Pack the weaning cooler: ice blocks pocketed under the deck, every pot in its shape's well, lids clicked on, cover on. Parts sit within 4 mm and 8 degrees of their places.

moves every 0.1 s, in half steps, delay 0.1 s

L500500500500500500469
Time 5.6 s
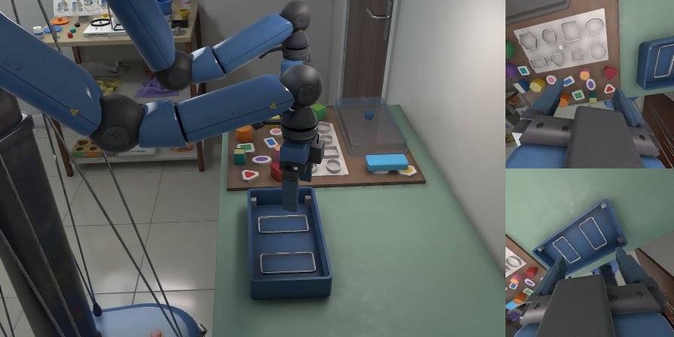C534 R521651446500600500465500406094e443599429 L526651545500600500466500406094e452616525

R496506482 L496500511500492500500
R489514450 L495498528500480500500
R469522429 L493502540500472500500
R447524424 L489510545500466500500
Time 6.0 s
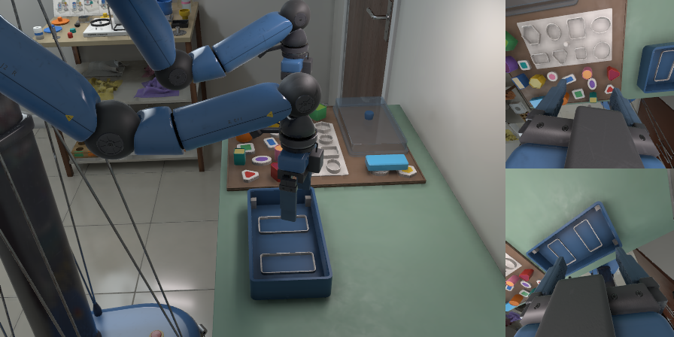C534 R519653439500600500465500406094e441600426 L525651549500600500475500403077e452616526

R426522429 L486516548500464500500
R413518440 L486516548500464500500
R404514452 L484518547500464500500
R399512460 L484518547502464501500
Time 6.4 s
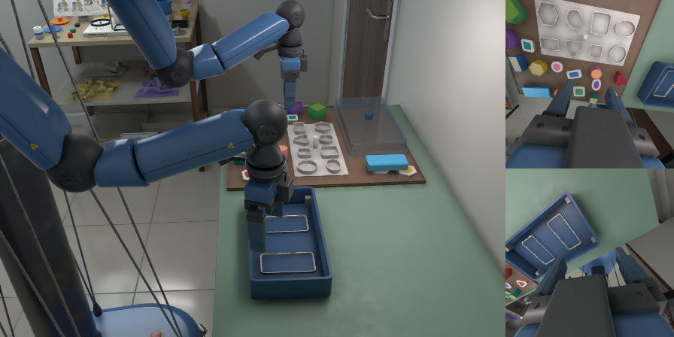C534 R502657424500600501466501406094e426611419 L522654559500600499502499400063e451616529

R399512467 L482518547502464501500
R398510471 L481518544501464498500
R396508472 L480520542501462498500
R394506476 L480520542500462500500
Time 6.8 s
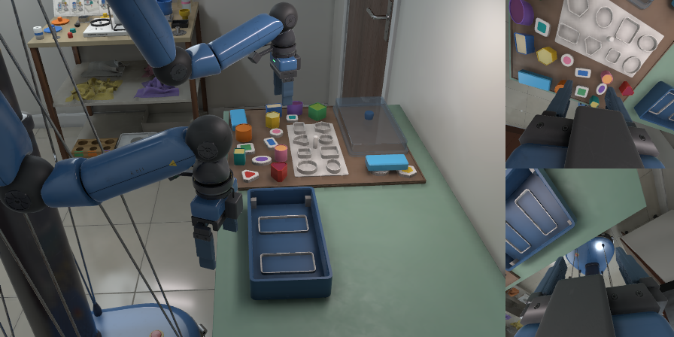C534 R480660417501600501466501406094e405620416 L518659569500600500530500405063e450616532

R393506479 L478518541500464500500
R394506484 L476516541502464501500
R393504486 L476518541502464501500
R393504486 L476518541500464500500
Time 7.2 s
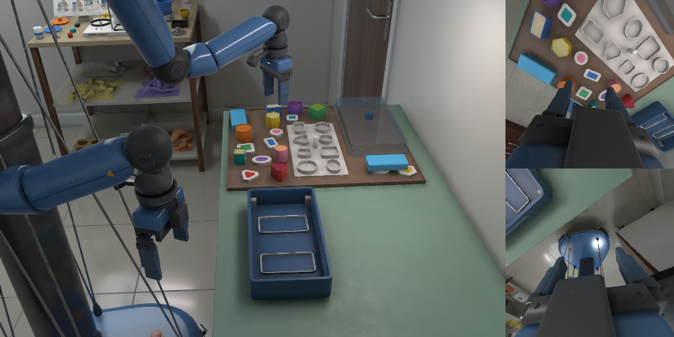C534 R456661413501600501466501406094e382622416 L514663578500600500556500417063e448616535

R394504488 L472518539500464500500
R394502490 L473518537500464500500
R394502490 L471520537500464500500
R394502490 L469518536502464501500
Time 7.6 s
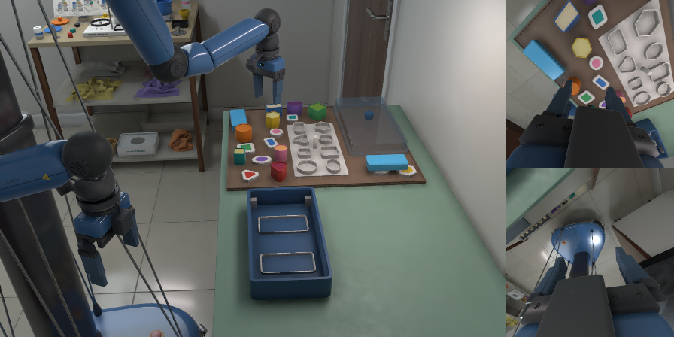C534 R433661410501600501466501406094e358618418 L508667587500600499576500435063e446616537

R393502492 L468518534502462501500
R395500493 L468520534500462500500
R403500493 L466520533500464500500
R413500496 L464518532500464500500
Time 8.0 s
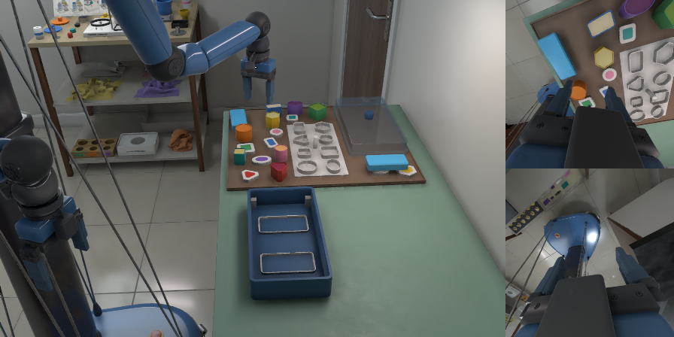C534 R410661409500600501465501406094e335607427 L501671595500600500592500460063e444616539

R439500499 L464518532500464500500
R475500500 L464520532502464501500
L461516529502464501500
L460510527500464500500
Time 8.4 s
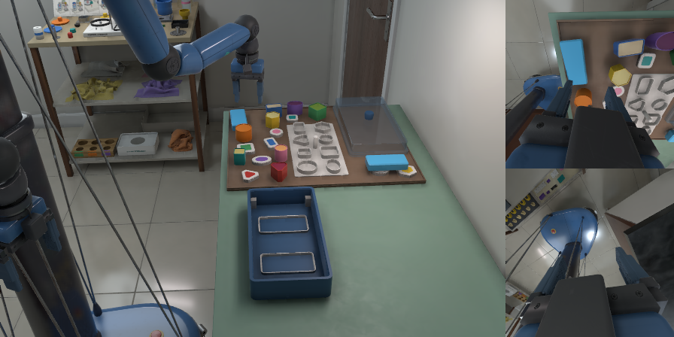C534 R399661409501600500465500406094e326597441 L493676602500600500599500487063e441616541

L462508525500468500500
L467508523500472500500
L479506514500482500500
L490502505
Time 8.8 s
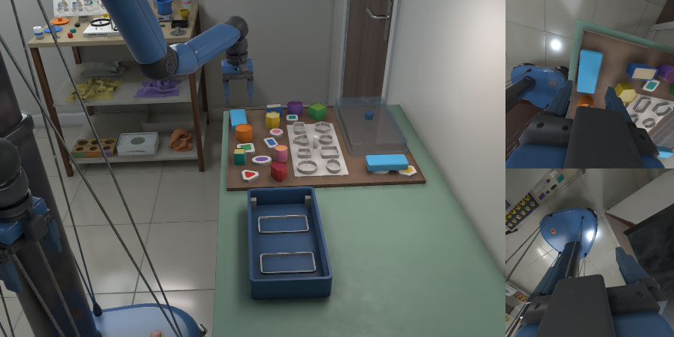C534 R399662408500600500465500406094e326598441 L485678607500600500600500510063e439617542

hold
L500498500502500501500
R501500498
hold
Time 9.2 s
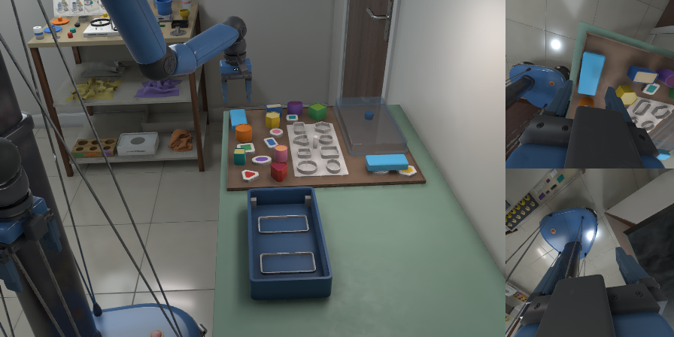C534 R399661409500600500465500406094e326598441 L484678608500600500599500511063e438617542

L500500500
L502514501
L503536499
L503552499
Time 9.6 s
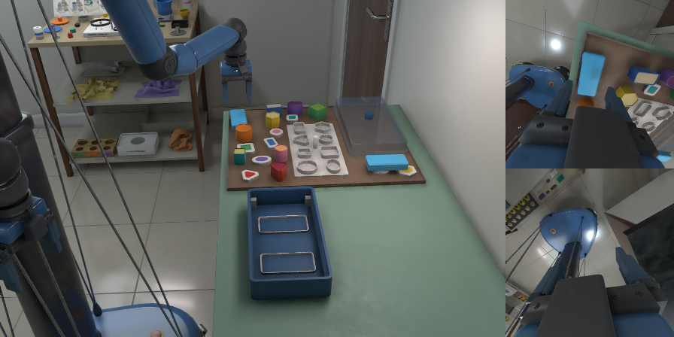C534 R399661408500600500465500406094e327598441 L484680607500600500599500511063e438617542

L502562501
L500560500
L498550499
L500530500
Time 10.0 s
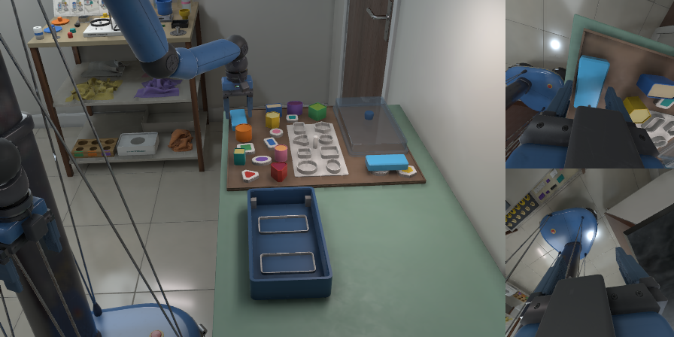C534 R399661408500600500465500406094e327598441 L485693607500600500599500511063e439616544

hold
hold
L500500500500500500475
hold
hold
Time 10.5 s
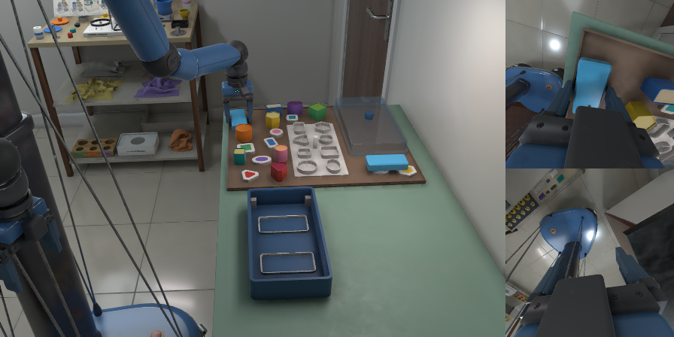C534 R399662408500600500465500406094e327598441 L485696607500600500599500511063e440615545

hold
hold
hold
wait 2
L500468500
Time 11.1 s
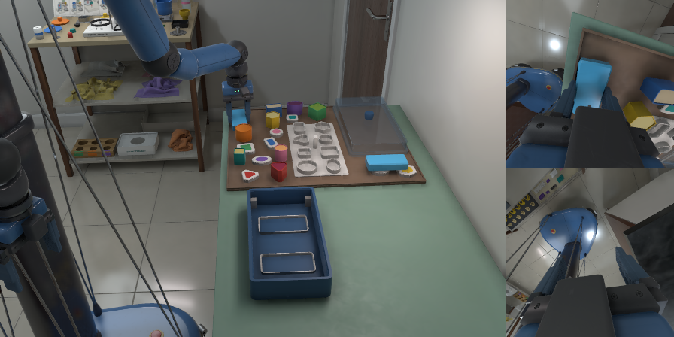C534 R399661408500600500465500406094e327598441 L485696607500600500599500511049e440615545

L500438494500504500500
L507434466500516500500
L515446435498528499500
L521466412500534500500
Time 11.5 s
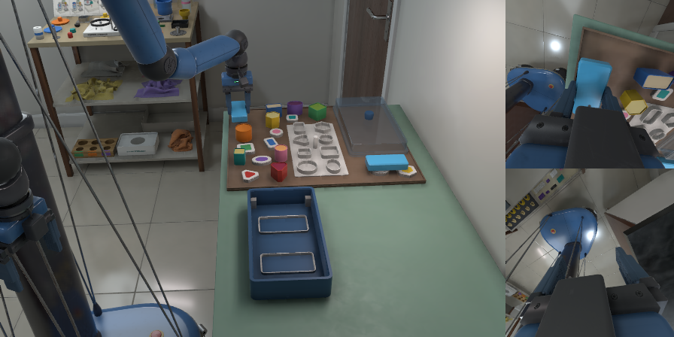C534 R399661409500600500465500406094e327598441 L485686605500600500600500506049e438617540

L526486397499538502500
L527496393497538501500
L525498392498538499500
L525498392498538499500
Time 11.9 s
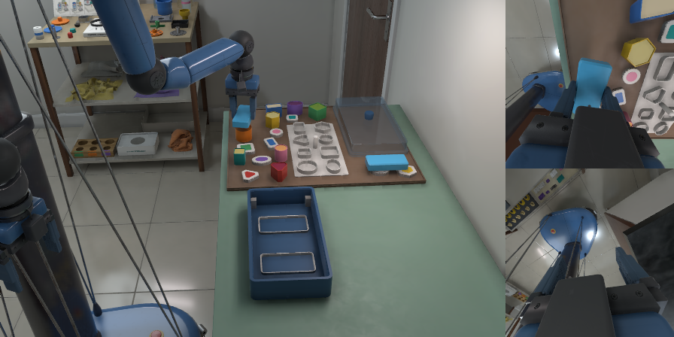C534 R399662408500600500465500406094e326598441 L490681584500600500598500479049e433620529

L525498392498538499500
L525498392500538500500
L525496392500538500500
L527496393498538499500
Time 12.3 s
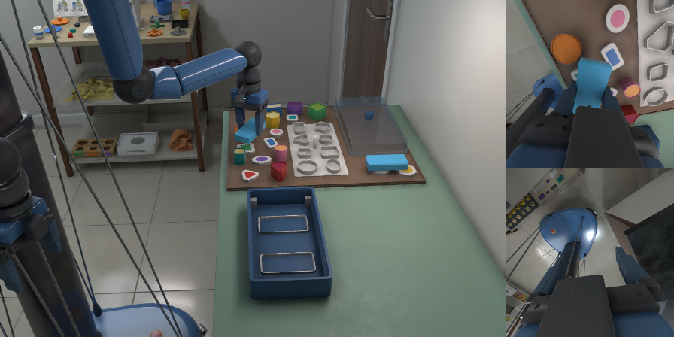C534 R399661409500600500465500406094e327598441 L496681560500600501588501452049e426622520

L525498392498538499500
L525498392498538499500
L525498392498538499500
L527496393498538499500
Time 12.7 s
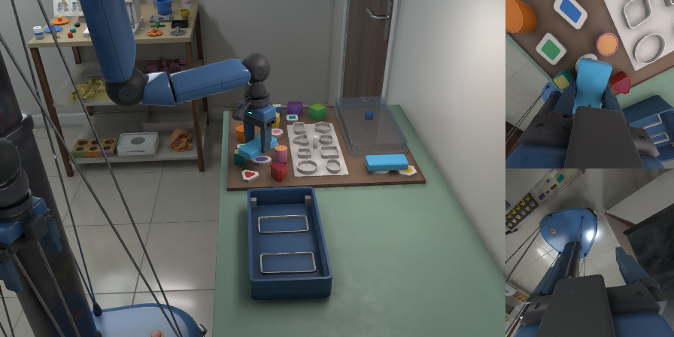C534 R399661408500600500465500406094e327598441 L501680537500600501570501429049e423622518

L527496393498538499500
L527498393497538501500
L527498393498536499500
L528496391498536499500
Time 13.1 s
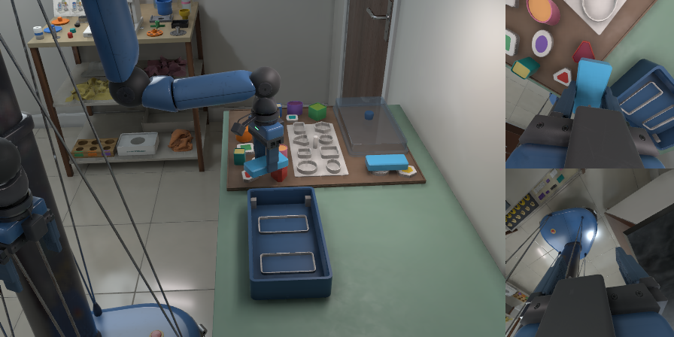C534 R399661408500600500465500406094e327598441 L507680514500600500547500412049e427622517

L528496391500538500500
L525496392500538500500
L526500397498536499500
L522510415498532499500
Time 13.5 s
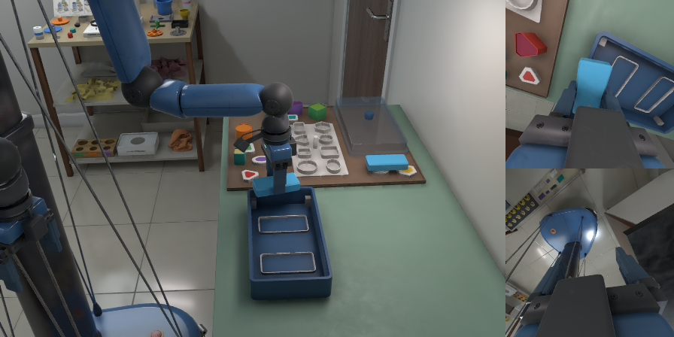C534 R399661408500600500465500406094e327598441 L512679490500600501521501402049e435621512

L514516437498524499500
L508512469498514499500
L503504491
hold
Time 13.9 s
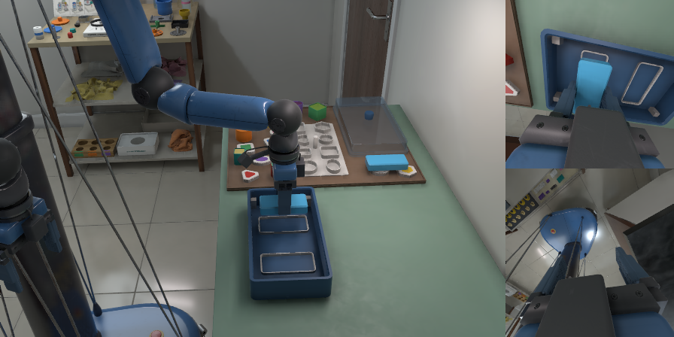C534 R399662408500600500465500406094e327598441 L515682476500600500503500400049e442619508

hold
L497520501
L497540501500498500500
L497544501
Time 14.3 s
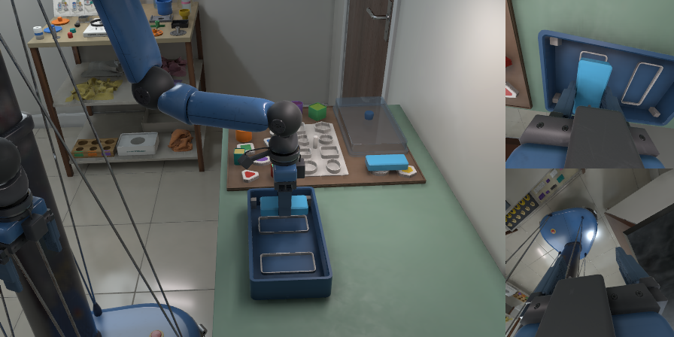C534 R399661409500600500465500406094e327598441 L515684476500600500503500400049e442619508

L500538500
L500530500500500500500
L500522500
L500514500
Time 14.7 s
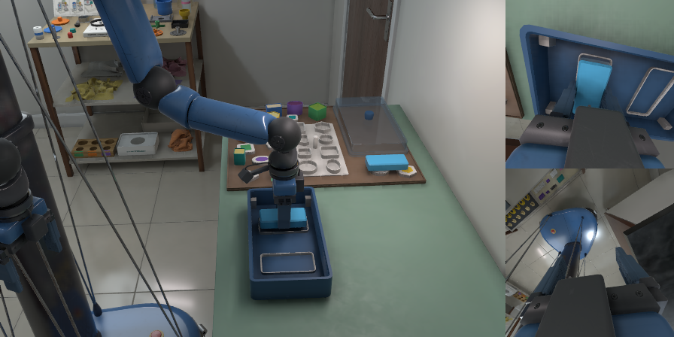C534 R399662408500600500465500406094e327598441 L515692477500600500503500400049e443619507

L500508500
L500504500
hold
hold
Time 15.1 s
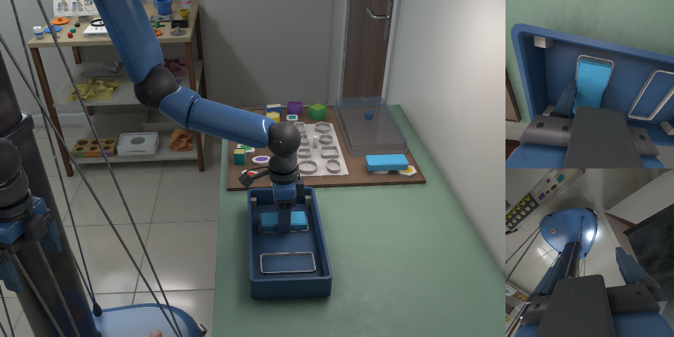C534 R399661408500600500465500406094e327598441 L515695477500600500503500400049e443619507

L500502500500500500510
hold
hold
hold
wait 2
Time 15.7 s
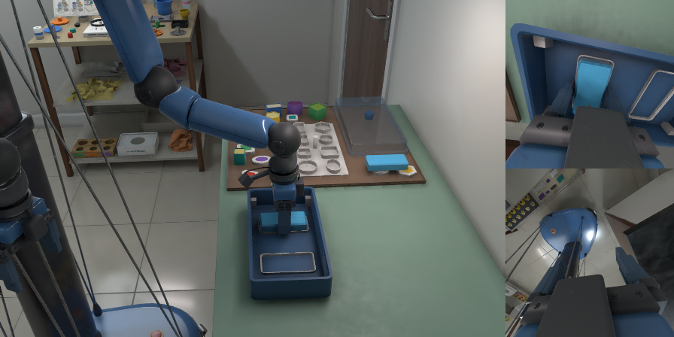C534 R399662408500600500465500406094e327598441 L515696477500600500503500400059e443619507

L500486500
L498464499
L498444499
L500430500
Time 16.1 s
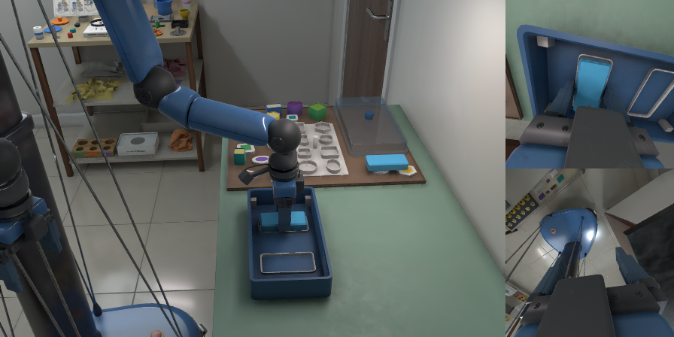C534 R399662408500600500465500406094e327598441 L515692476500600500503500400059e443619507

L518436504501502498504
L551454513501504492500
L578472517500506487500
L592488522501508485500
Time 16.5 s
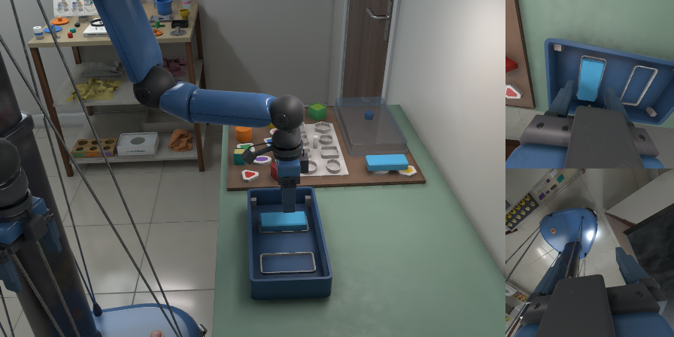C534 R399661408500600500465500406094e327598441 L520679478503600500502500400059e444618507

L596496523501508485500
L598496522501508485500
L596494521499508485500
L594494521499508485500
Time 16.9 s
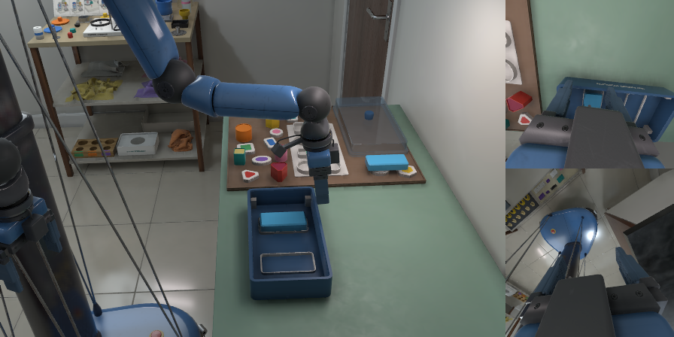C534 R399661408500600500465500406094e327598441 L541677482514599500496500400063e456614506

L586498520499506485500
L571504515500506487500
L546506509501504492500
L520502504
